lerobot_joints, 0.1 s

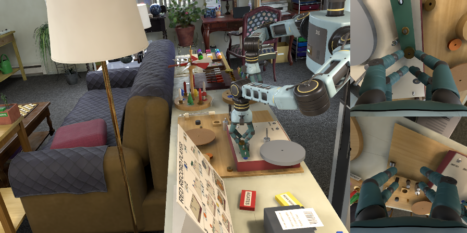R joints 62 64 -73 135 -105 92 138, 341 -199 182, 0 0 -100, -35 94 0, 45, tips 18 -30 131, 19 31 131, -19 30 131, -19 -31 131. L joints 62 42 -81 102 -112 84 49, 448 156 98, 0 0 -100, 99 -17 0, 19, tips 19 18 131, 19 -17 132, -19 -7 128, -19 8 128. Torso joints 754. Base. Camera 638 1358 772, 6 -91 -42, -100 -2 -10
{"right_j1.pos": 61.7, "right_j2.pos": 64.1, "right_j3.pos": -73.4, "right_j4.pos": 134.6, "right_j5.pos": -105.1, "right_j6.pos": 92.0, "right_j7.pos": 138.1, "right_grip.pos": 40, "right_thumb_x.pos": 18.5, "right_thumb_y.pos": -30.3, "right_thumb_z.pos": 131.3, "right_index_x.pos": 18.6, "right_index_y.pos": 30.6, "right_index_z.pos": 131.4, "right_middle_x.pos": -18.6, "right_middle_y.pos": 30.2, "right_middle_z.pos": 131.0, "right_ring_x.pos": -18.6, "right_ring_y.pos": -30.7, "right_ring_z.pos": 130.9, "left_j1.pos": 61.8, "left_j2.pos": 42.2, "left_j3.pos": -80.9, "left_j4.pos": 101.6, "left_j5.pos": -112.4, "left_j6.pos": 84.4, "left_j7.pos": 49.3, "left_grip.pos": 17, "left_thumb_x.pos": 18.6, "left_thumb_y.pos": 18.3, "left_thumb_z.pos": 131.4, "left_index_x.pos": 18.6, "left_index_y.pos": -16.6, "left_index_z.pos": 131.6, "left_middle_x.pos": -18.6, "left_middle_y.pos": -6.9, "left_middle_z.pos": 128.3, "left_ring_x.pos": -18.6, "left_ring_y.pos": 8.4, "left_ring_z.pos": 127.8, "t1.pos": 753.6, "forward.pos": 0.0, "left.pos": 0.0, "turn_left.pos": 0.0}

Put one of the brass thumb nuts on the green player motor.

{"right_j1.pos": 61.7, "right_j2.pos": 64.1, "right_j3.pos": -73.4, "right_j4.pos": 134.6, "right_j5.pos": -105.1, "right_j6.pos": 92.0, "right_j7.pos": 138.1, "right_grip.pos": 40, "right_thumb_x.pos": 18.5, "right_thumb_y.pos": -29.9, "right_thumb_z.pos": 131.3, "right_index_x.pos": 18.6, "right_index_y.pos": 30.2, "right_index_z.pos": 131.3, "right_middle_x.pos": -18.6, "right_middle_y.pos": 30.2, "right_middle_z.pos": 131.2, "right_ring_x.pos": -18.6, "right_ring_y.pos": -30.3, "right_ring_z.pos": 131.3, "left_j1.pos": 60.3, "left_j2.pos": 41.2, "left_j3.pos": -78.3, "left_j4.pos": 99.7, "left_j5.pos": -113.1, "left_j6.pos": 85.7, "left_j7.pos": 70.1, "left_grip.pos": 22, "left_thumb_x.pos": 18.6, "left_thumb_y.pos": 22.3, "left_thumb_z.pos": 131.4, "left_index_x.pos": 18.6, "left_index_y.pos": -20.6, "left_index_z.pos": 131.6, "left_middle_x.pos": -18.6, "left_middle_y.pos": -10.9, "left_middle_z.pos": 129.3, "left_ring_x.pos": -18.6, "left_ring_y.pos": 12.4, "left_ring_z.pos": 128.8, "t1.pos": 753.7, "forward.pos": 0.0, "left.pos": 0.0, "turn_left.pos": 0.0}
